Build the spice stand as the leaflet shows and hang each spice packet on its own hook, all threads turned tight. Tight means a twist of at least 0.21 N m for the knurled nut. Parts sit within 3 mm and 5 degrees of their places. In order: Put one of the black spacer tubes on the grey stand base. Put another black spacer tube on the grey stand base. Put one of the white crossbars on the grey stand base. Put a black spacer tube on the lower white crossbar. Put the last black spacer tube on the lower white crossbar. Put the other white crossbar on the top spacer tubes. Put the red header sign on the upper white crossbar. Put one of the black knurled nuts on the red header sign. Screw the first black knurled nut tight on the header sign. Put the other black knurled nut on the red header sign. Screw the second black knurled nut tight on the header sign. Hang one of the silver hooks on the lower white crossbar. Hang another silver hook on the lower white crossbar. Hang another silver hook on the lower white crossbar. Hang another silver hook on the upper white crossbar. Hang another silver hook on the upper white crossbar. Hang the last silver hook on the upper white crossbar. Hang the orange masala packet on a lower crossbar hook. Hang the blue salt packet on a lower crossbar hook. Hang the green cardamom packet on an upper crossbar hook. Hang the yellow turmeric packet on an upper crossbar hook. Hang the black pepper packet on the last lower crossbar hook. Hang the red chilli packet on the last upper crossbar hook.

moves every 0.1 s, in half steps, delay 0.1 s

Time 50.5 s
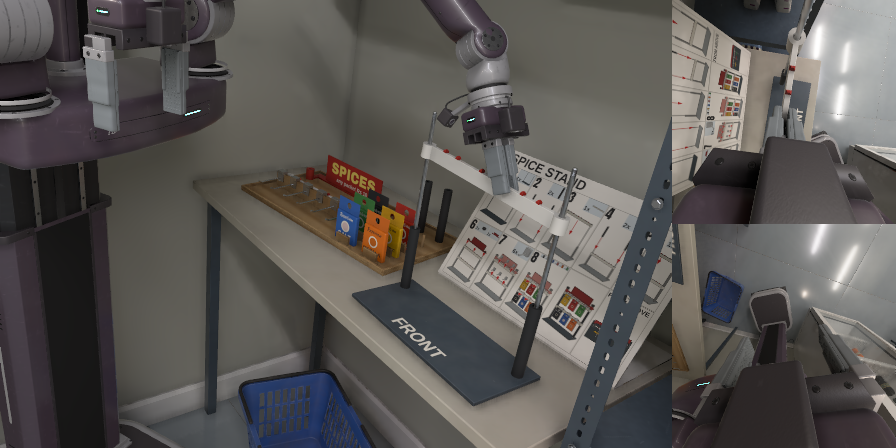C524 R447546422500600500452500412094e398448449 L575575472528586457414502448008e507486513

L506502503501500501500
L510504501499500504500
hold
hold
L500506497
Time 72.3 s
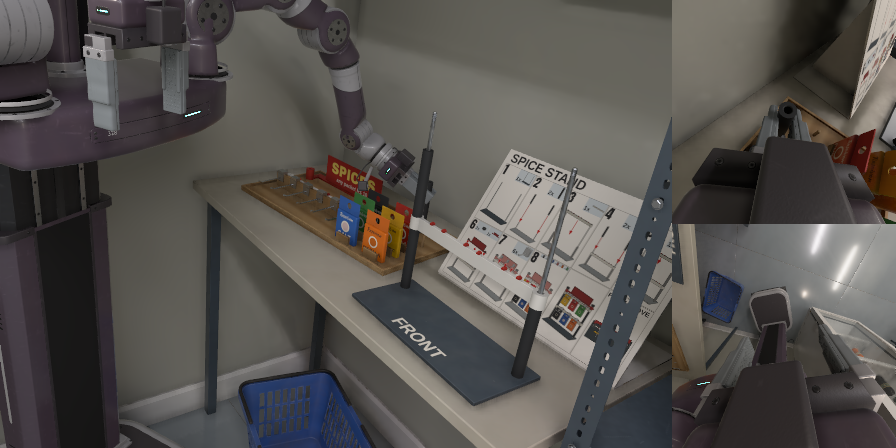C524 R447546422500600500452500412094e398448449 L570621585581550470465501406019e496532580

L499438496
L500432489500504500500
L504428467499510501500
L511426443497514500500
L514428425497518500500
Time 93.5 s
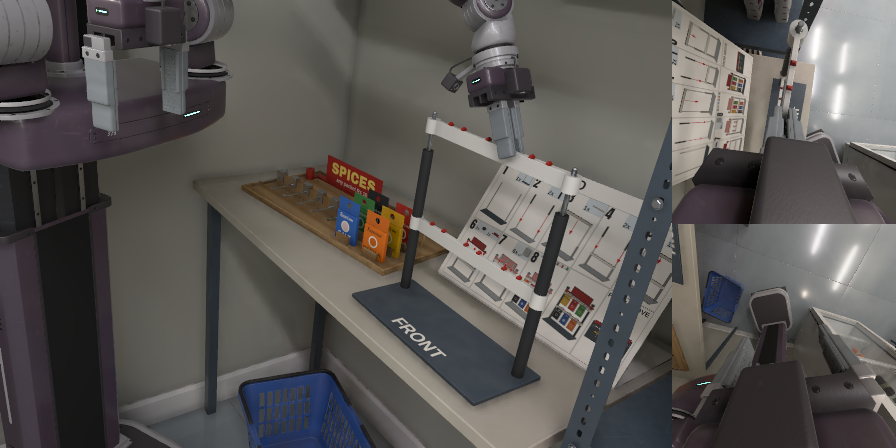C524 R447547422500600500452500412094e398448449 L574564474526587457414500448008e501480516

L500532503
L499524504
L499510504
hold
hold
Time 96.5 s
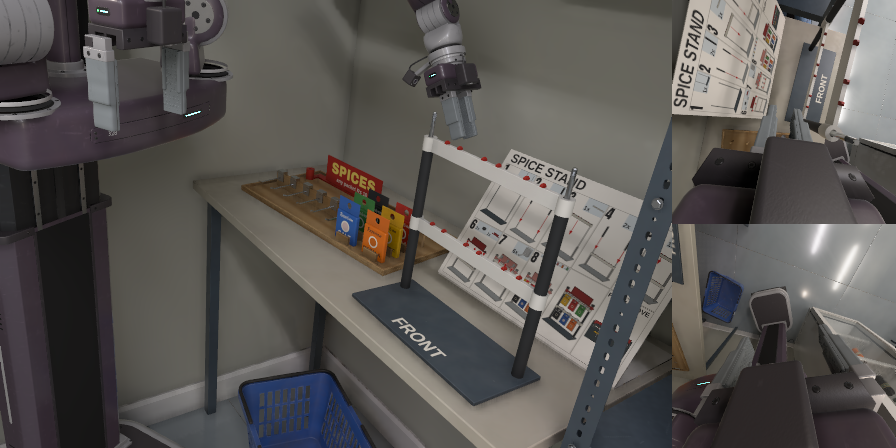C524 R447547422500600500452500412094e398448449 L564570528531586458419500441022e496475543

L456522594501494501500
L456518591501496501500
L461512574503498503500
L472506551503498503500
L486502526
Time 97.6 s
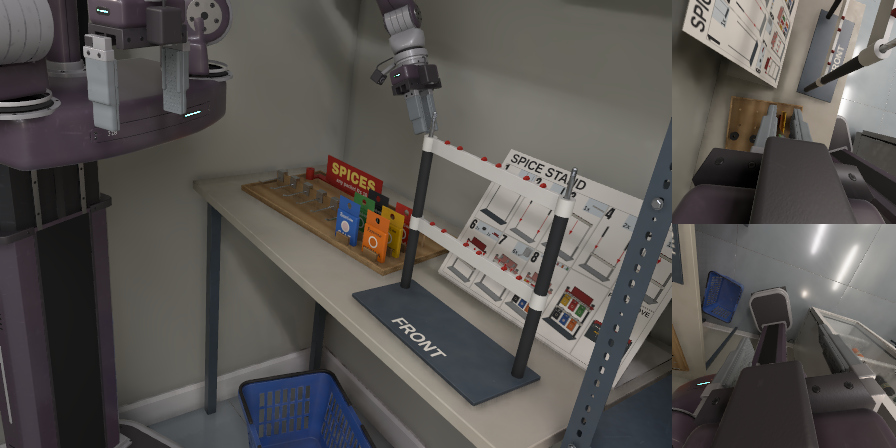C524 R447546422500600500452500412094e398448449 L554575551531587461422500438022e492475555

hold
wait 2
R497502500 L499502499
R497512500e500512500 L499510499e496516499
R499526499e500528500 L497524497e494530497
R497538497e500540500 L496536499e497540500
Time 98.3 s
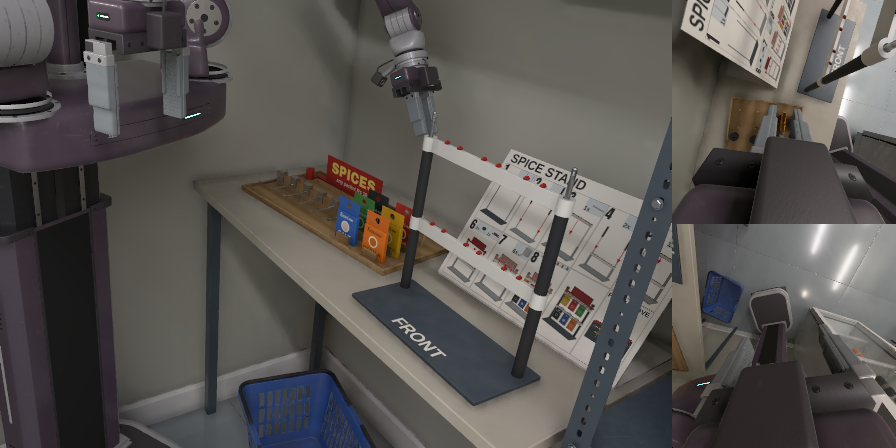C524 R447551422500600500452500412094e399450448 L554579551531587461422500438022e491478555

R497546497e501542499 L497546500e501546501
R499550499e504544499 L499550499e504548501
R499548499e501544499 L499548499e503546500
R497546500e500544500 L497546500e500546500
R497542500e499542501 L497540500e499542499
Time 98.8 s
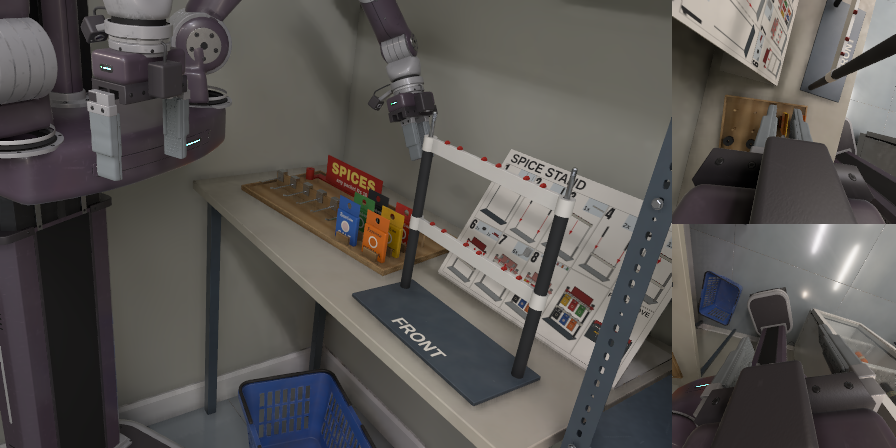C524 R447563422500600500452500412094e399462448 L554591551531587461422500438022e492491555

R497542500e500542500 L496540499e500542500
R496540499e499542501 L497538497e499540499
R496540499e499542501 L499538499e499542499
R499538499e499542501 L499538499e500540500
R499540499e500542500 L497540500e500542500
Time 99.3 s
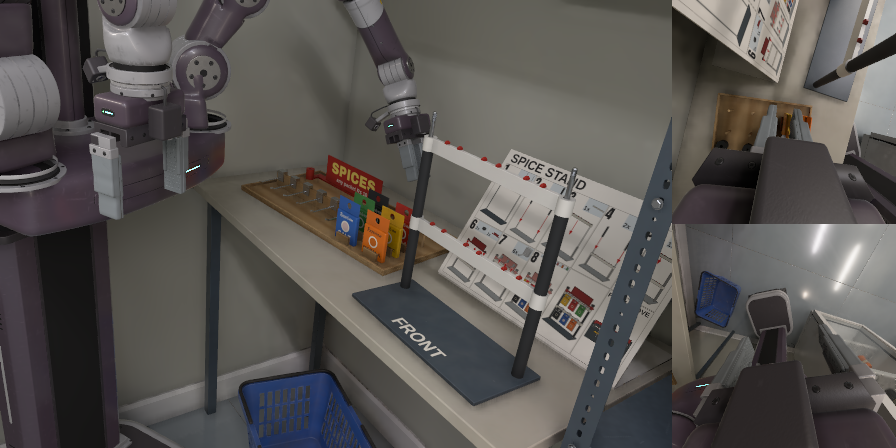C524 R447574422500600500452500412094e399474448 L554602551531587461422500438022e492503555

R497538500e496542501 L497536500e497540500
R497526500e492540506 L497524500e494532497
R499510499e493522504 L497510500
R497502497
L499498499
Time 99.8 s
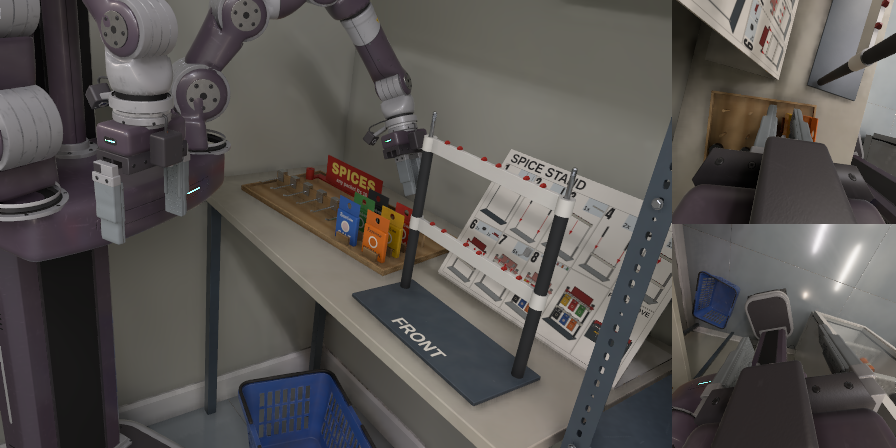C524 R447580422500600500452500412094e398481449 L554608551531587461422500438022e491509555

hold
hold
L493500521
L487502548
L481506574
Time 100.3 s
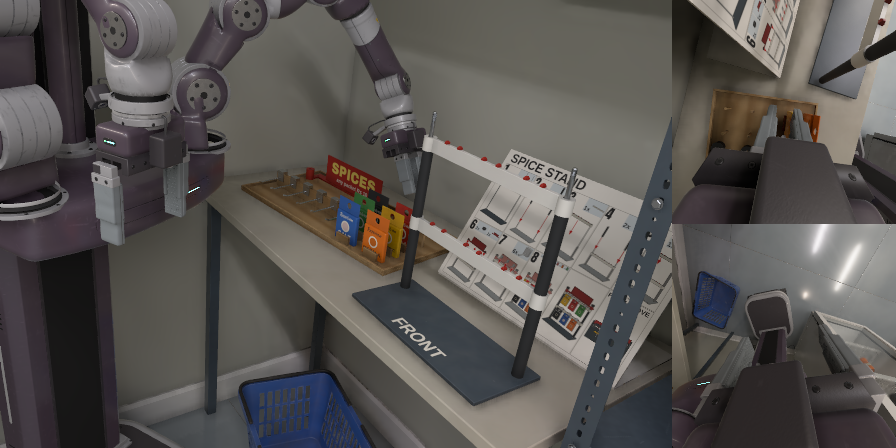C524 R447580422500600500452500412094e398481449 L553609556531587461422500438022e491510558

L477508592
L475508601500500500500
L473510602
L475512601500500500500
L473512602
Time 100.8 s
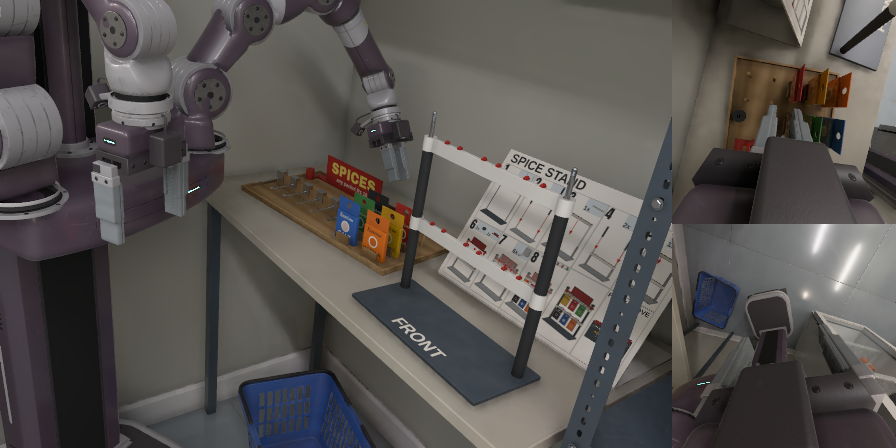C524 R447580422500600500452500412094e398481449 L547612582530587460422499438022e489516573

L472512601
L472514601
L472516601
L470520599501498499500
L469528595
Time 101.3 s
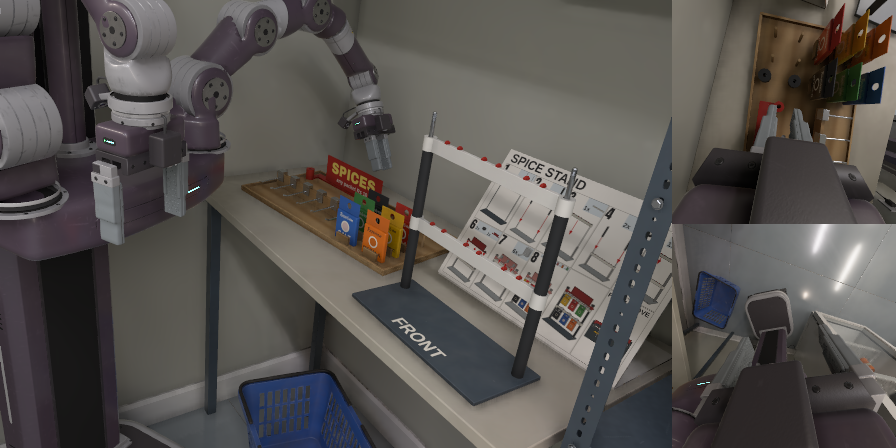C524 R447580422500600500452500412094e398481449 L539616610531586460422499438022e485528589

L470534588501500499500
L478534568
L484528548
L492514523
hold
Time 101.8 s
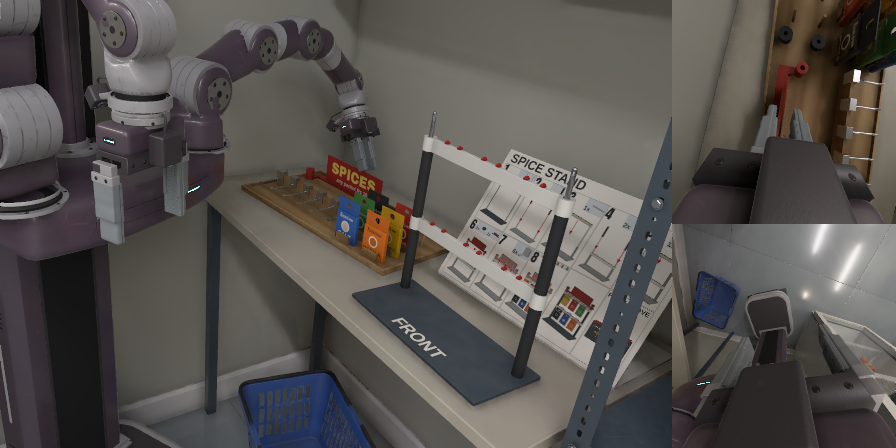C524 R447580422500600500452500412094e398481449 L533624627531586460422499438022e482543598

hold
hold
hold
hold
L501500499
hold
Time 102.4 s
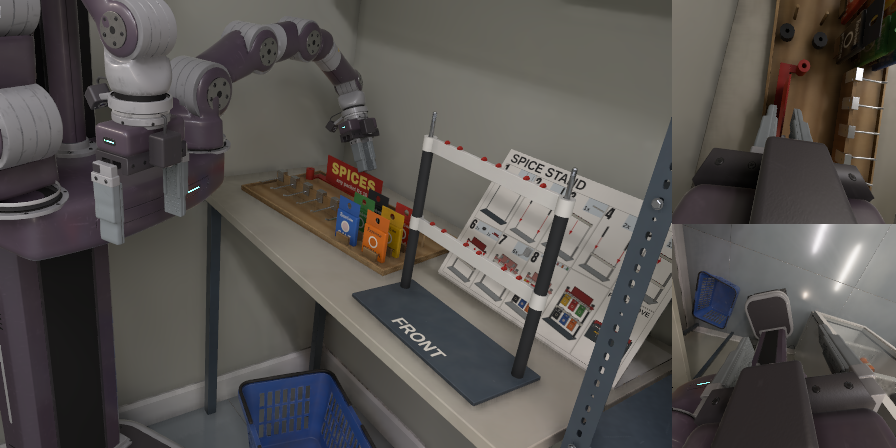C524 R447580422500600500452500412094e398481449 L534624627531587461422500438022e482543598

hold
hold
L497512497503500500500
L497528497504498499500
L499542496
L499546496501500499500
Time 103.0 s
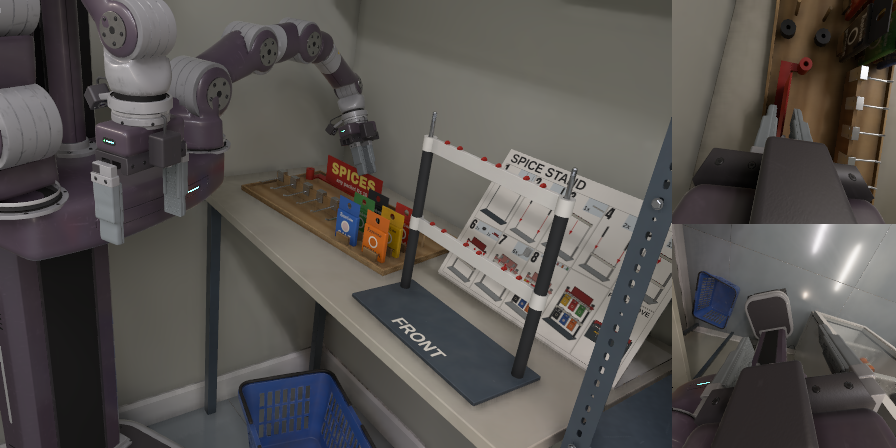C524 R447580422500600500452500412094e398481449 L534628626532587462422501437022e482545598

L499542499
L499532499503500500500
L499516499
hold
hold
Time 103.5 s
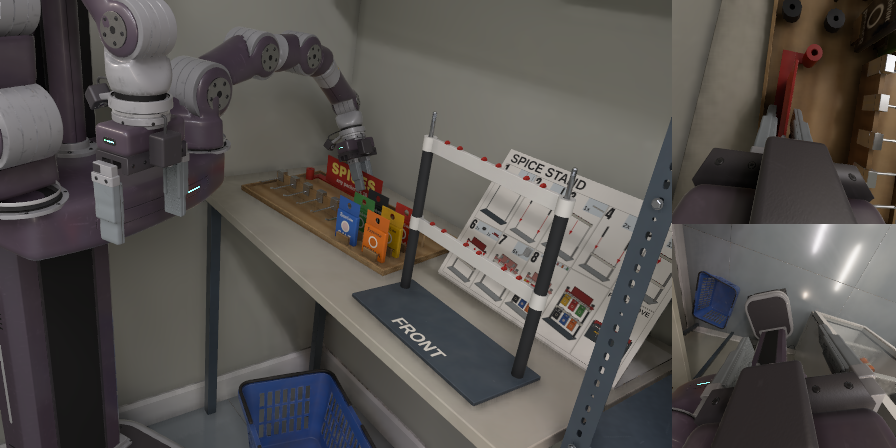C524 R447580422500600500452500412094e398481449 L534637626532587463422502437022e483550599

L499496499500500500478
hold
hold
hold
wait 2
L499476499
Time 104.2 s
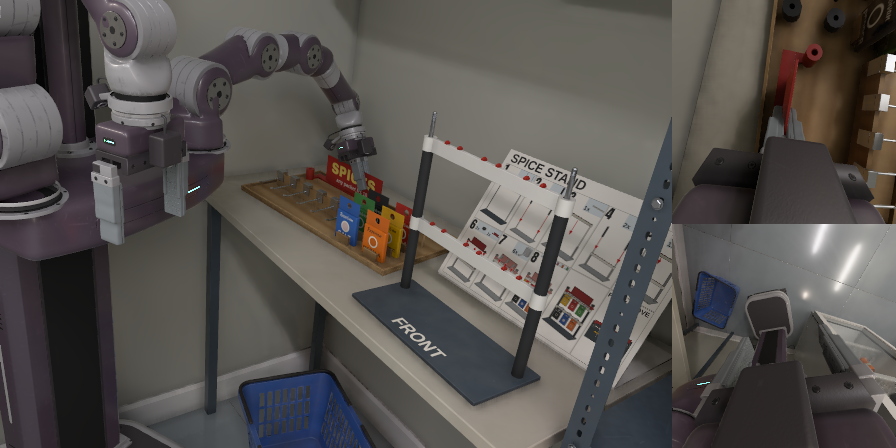C524 R447580422500600500452500412094e398481449 L534637626532587463422502437007e483550599

L500454497
L500442497
L500440492
L501436476500502500500
L504434459499504499500
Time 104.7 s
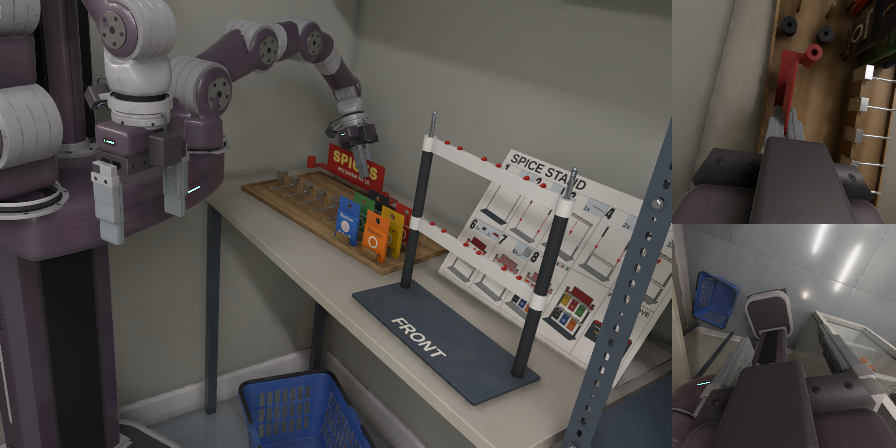C524 R447580422500600500452500412094e398481449 L534625625532587464422502437007e482538596

L506432442497506500500
L508428432497508503500
L506426425497508503500
L505424424497506500500
L502426421497508500500
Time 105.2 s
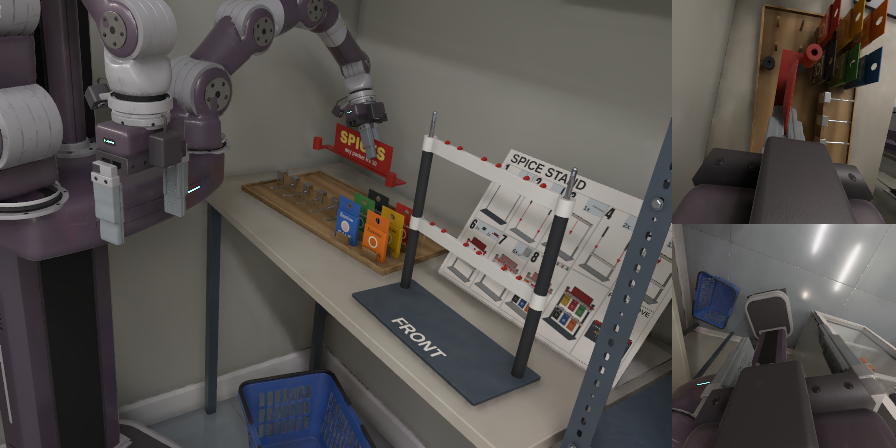C524 R447580422500600500452500412094e398481449 L536606608530587461419501441007e481518584

L500428419499508501500
L500430422499508501500
L500432425499508501500
L499444438497508500500
L499460455
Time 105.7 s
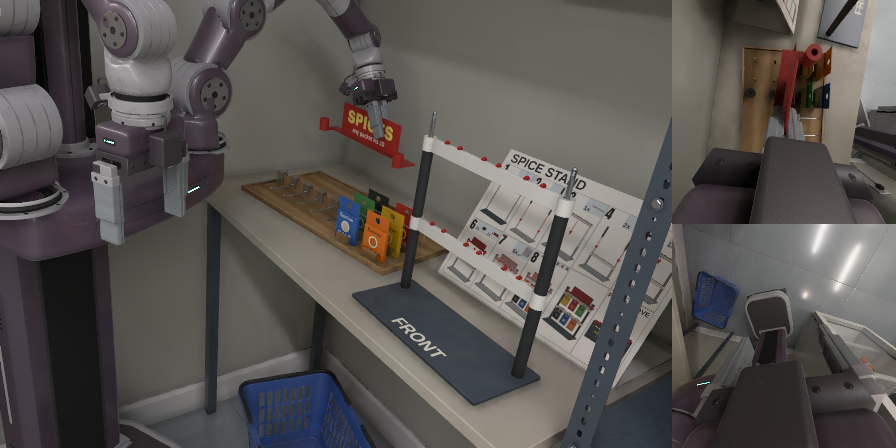C524 R447580422500600500452500412094e398481449 L536588588527587459415501447007e478503570

L500480477
hold
hold
hold
hold
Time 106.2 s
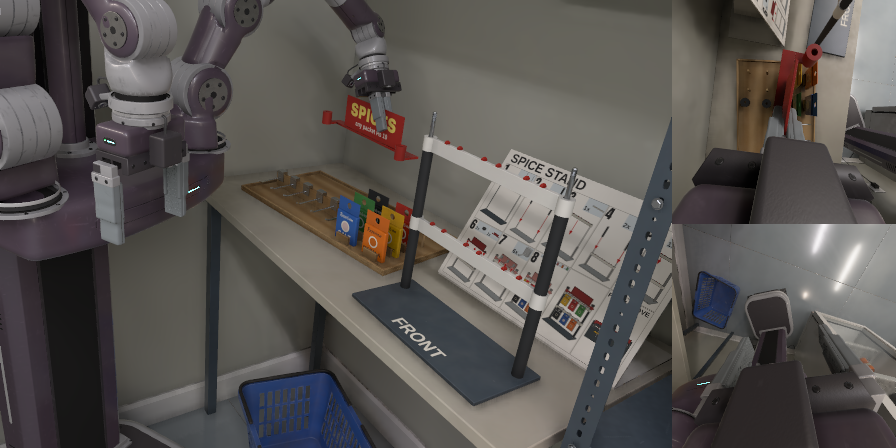C524 R447580422500600500452500412094e398481449 L537585584526586457415500448007e477502568

L497496497
L496496496
hold
L496496499
L497496500
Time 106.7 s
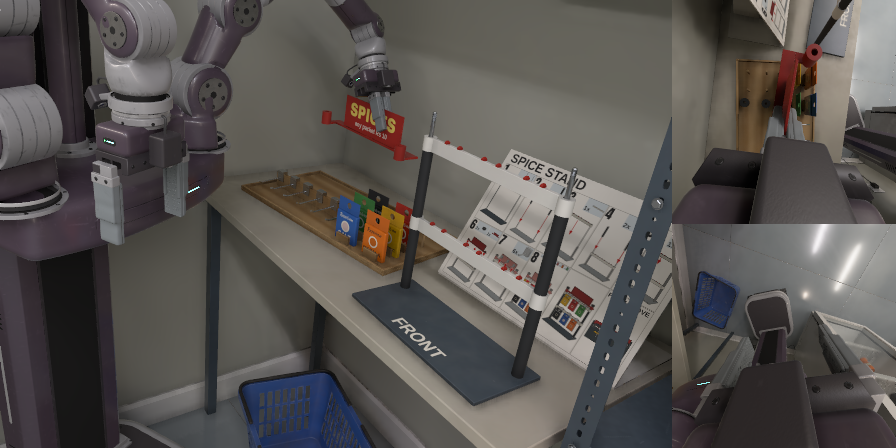C524 R447580422500600500452500412094e398481449 L536585584526586457415500448007e477502568

hold
hold
B504498500
B513493500
B526486500
B538480501
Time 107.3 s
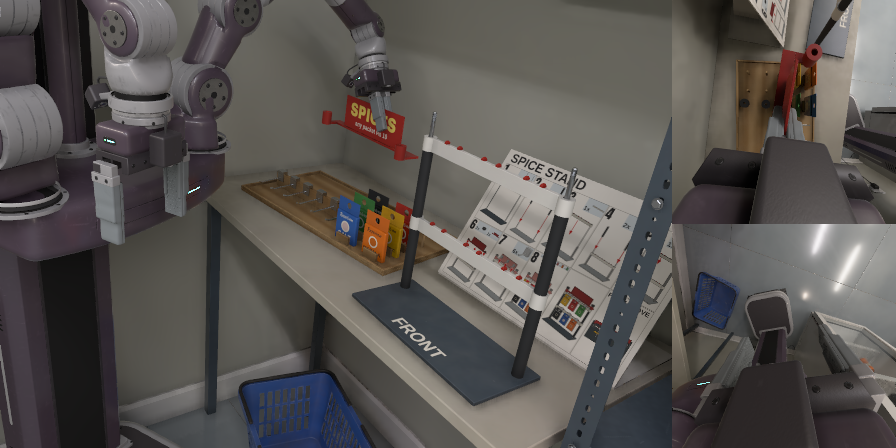C524 R448580420500600499453500412094e402481443 L537584582527586457415500448007e480501562

B547475501
B550473501
L500498500501500501500 B549474501
B542478501
B531483500
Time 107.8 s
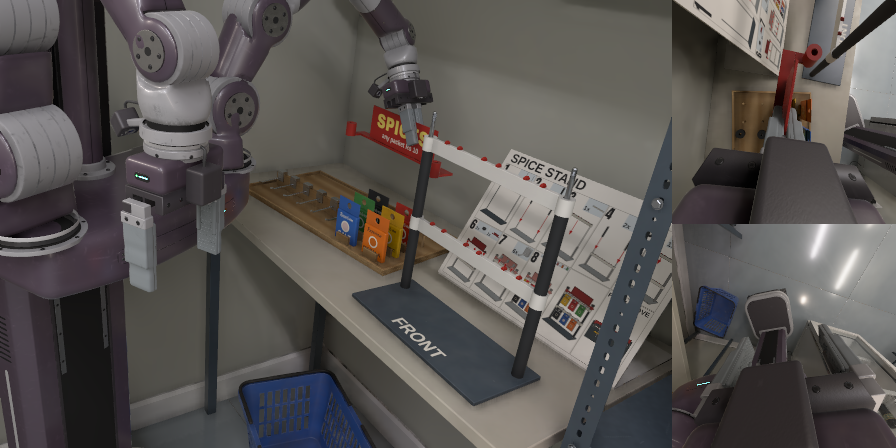C524 R466581395500600500453500412094e418481420 L554584557526587458415500448007e496502539

B518490500
hold
hold
hold
hold
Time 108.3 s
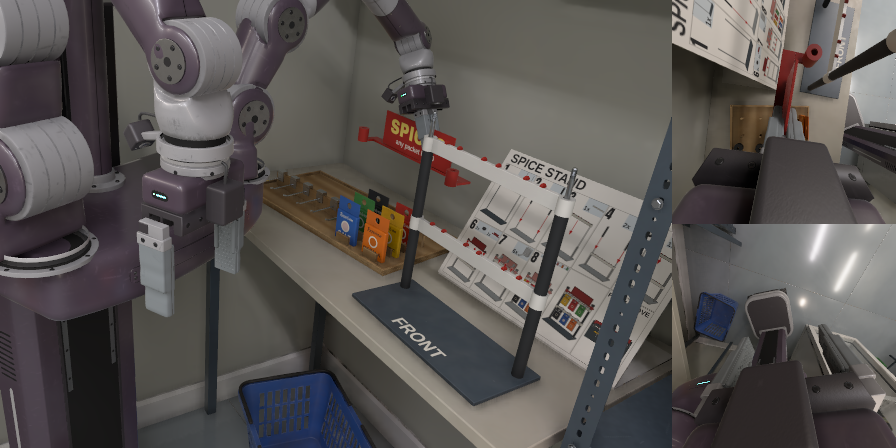C524 R469580390500600500453500412094e420481416 L557584552526587458415500447007e498502535

hold
hold
hold
hold
L501478484
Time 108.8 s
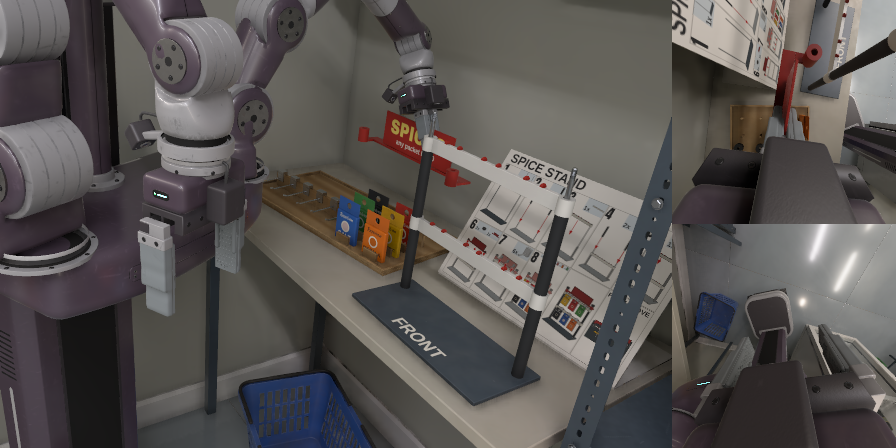C524 R469580389500600500453500412094e421481415 L558585551526587458415500448007e499502535

L507458467
L511436449500498500500
L515420436
L516414432499498499500
L515414430
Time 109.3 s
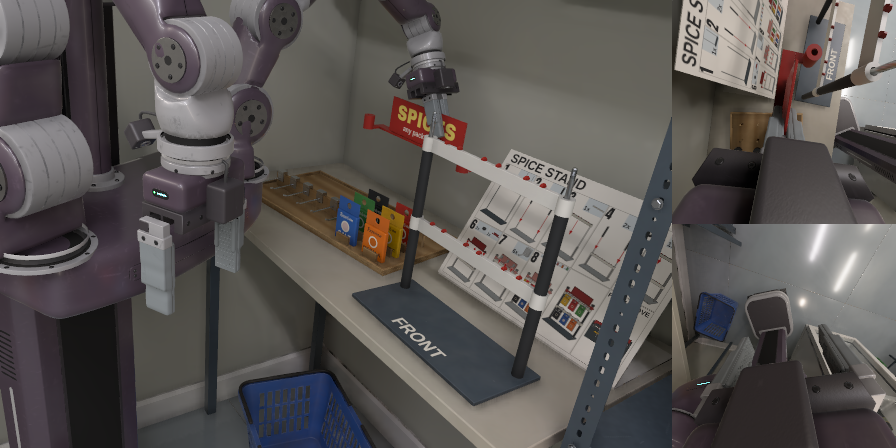C524 R469580389500600500453500412094e421481415 L561568538527587458416501446007e494493524

L509416428
L503416425
L495422419500502500500
L488432418
L486448431501504501500
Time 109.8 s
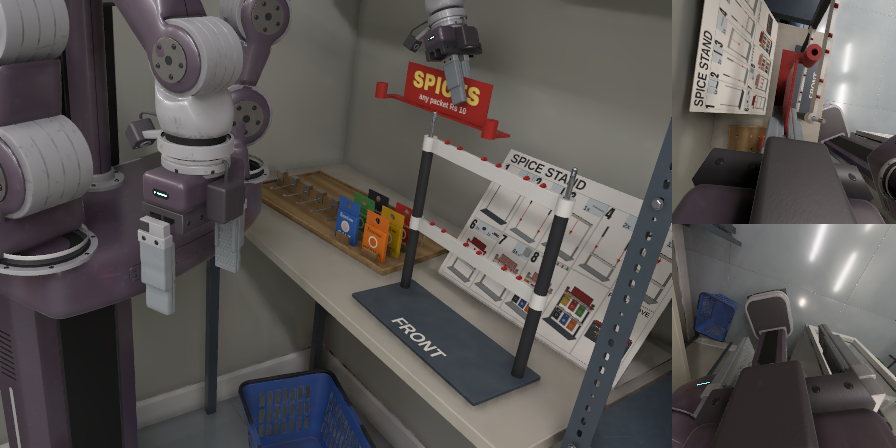C524 R469580389500600500453500412094e420481415 L562549519528587458416501446007e485486512

L487464451
L491480475499502501500
L497492492
hold
hold
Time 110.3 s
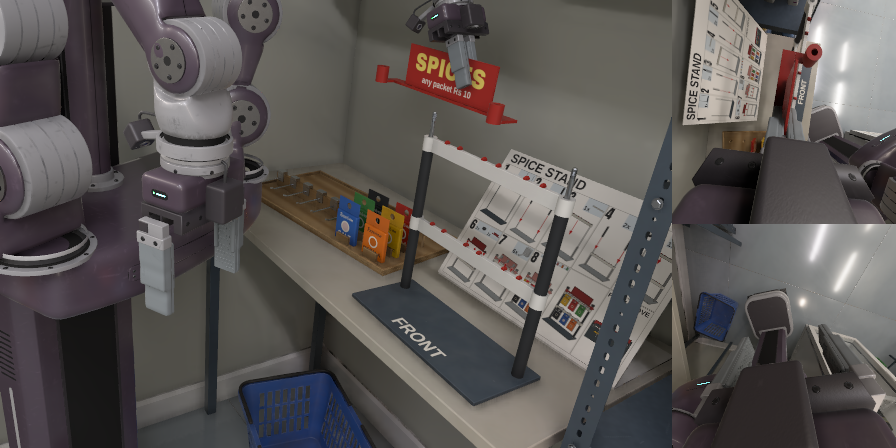C524 R469580389500600500453500412094e420481415 L560543510526587458415500447007e482485509

hold
hold
L497498500
L497500503
hold
hold
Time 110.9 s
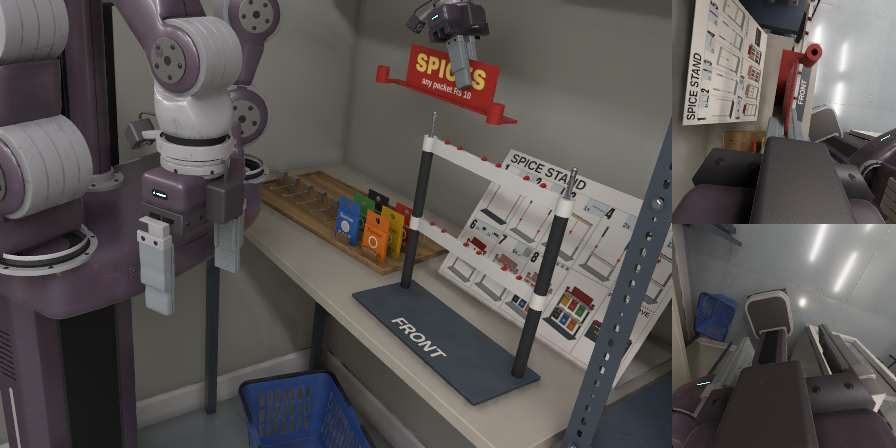C524 R469580389500600500453500412094e420481415 L560543511526587458415500447007e483485509

hold
L507498482
L521500462
L533500440
L543502424
L547502417500502500500
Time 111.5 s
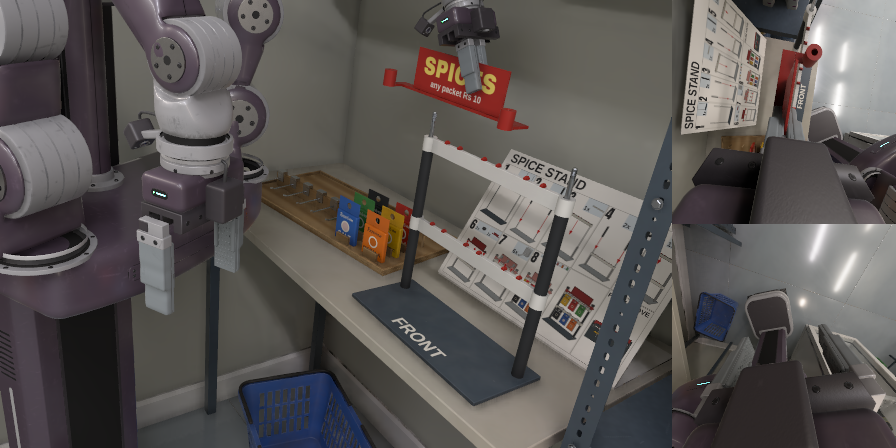C524 R469580389500600500453500412094e420481415 L567544499526587458415500447007e486486507

L548502416501502501500
L550500417
L546500422
L534500436
L523498456
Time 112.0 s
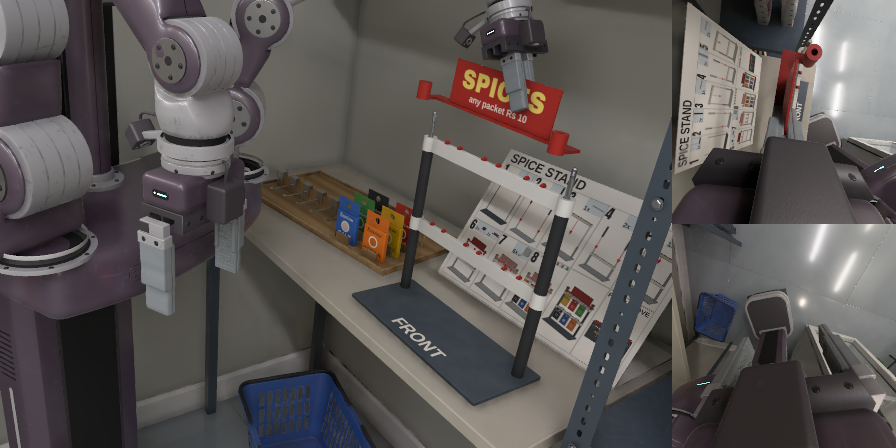C524 R469580389500600500453500412094e420481415 L579545480525588458415499448007e497490501

L511496477
hold
hold
hold
hold
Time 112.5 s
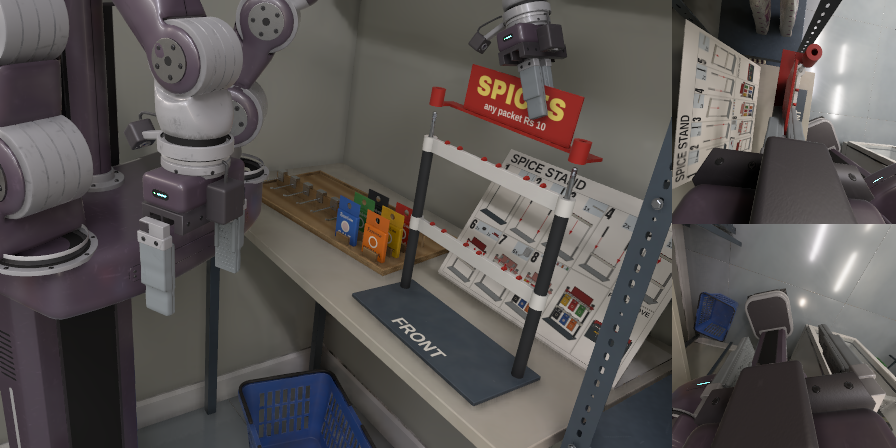C524 R469580389500600500453500412094e420481415 L582544475525587458415499448007e499491500

hold
hold
L497498503
hold
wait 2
L497508500
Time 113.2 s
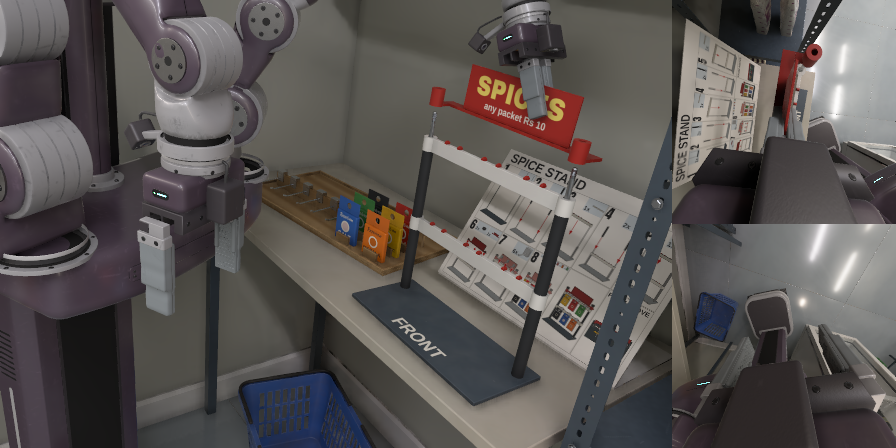C524 R469580389500600500453500412094e420481415 L582545475525587458415499448007e499491500

L496520499
L496526499
L496524501
L496516501
hold
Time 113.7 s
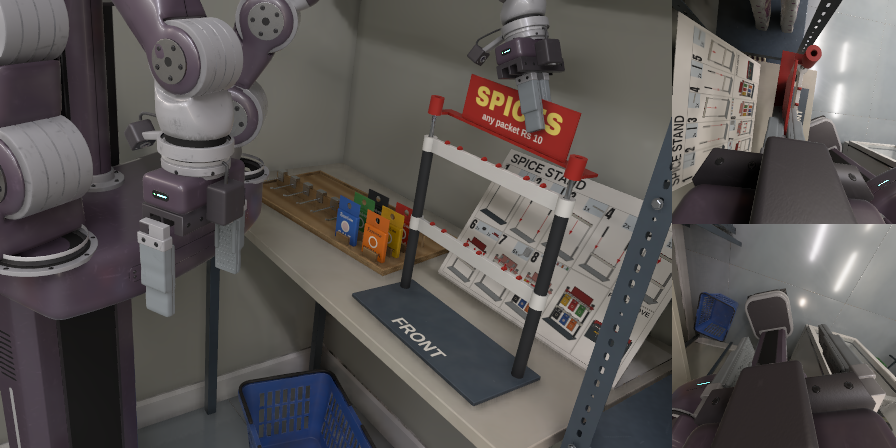C524 R469580389500600500453500412094e420481415 L582551475525587458415500448007e499491500

L496496504
hold
L494498503
L494508503
L494518503
L494526503
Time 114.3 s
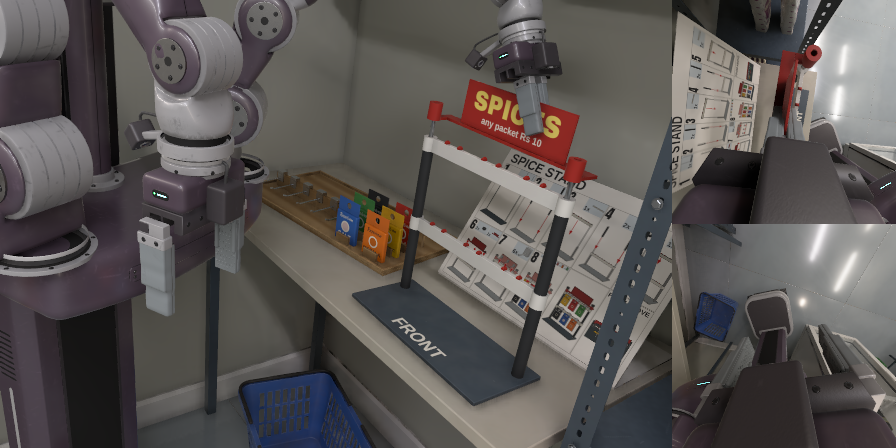C524 R469580389500600500453500412094e420481415 L582552475526587457415500448007e499491500

L494532503
L494524506
L496518504
L496512501
hold
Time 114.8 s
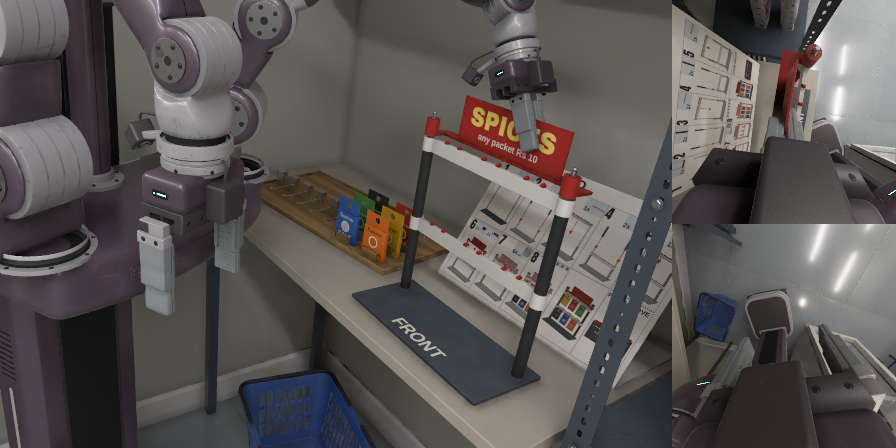C524 R469580389500600500453500412094e420481415 L582558475526587457414500448007e500492500

hold
L496502501501500501511
hold
hold
hold
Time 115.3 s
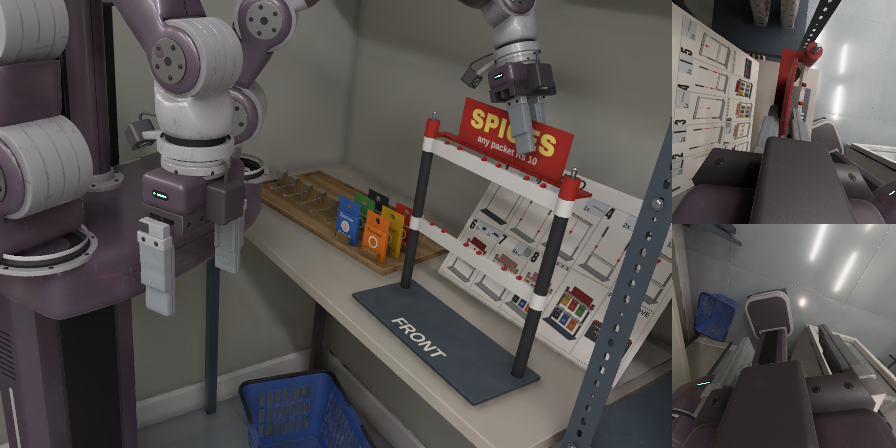C524 R469580389500600500453500412094e420481415 L581559475525587458415499448018e500492500

hold
hold
L499474501
L499448501
L497432500
L497428500
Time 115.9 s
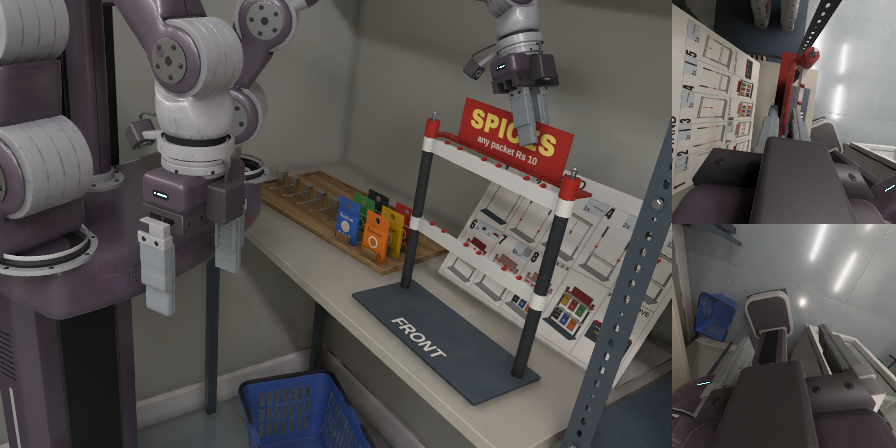C524 R469580389500600500453500412094e420481415 L582552476525587458415500448018e499491500

L499446510500494497500
L500468525498488493500
L502482549496480485500
L500492569494476477500
L496500582494474475500
